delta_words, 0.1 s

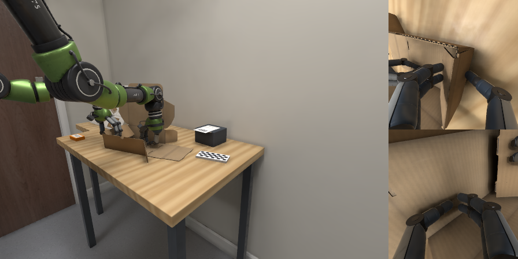R -226 307 852, -41 86 31, -70 -52 49, 8, tips 0 -9 141, 12 16 147, -12 16 147. L -386 278 860, 46 87 -16, -82 49 31, 39, tips 0 31 145, 12 -25 146, -12 -25 146. Base. Camera 325, 0 28 96, 100 0 0

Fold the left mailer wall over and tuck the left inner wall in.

R left 2 down 17 near 3 tipaway 0 open 41t500460508i500499500m500500500 L left 3 down 10 away 2 tipaway 1 tipleft 5 close 8t500496499i500505499m500506499 B500500500
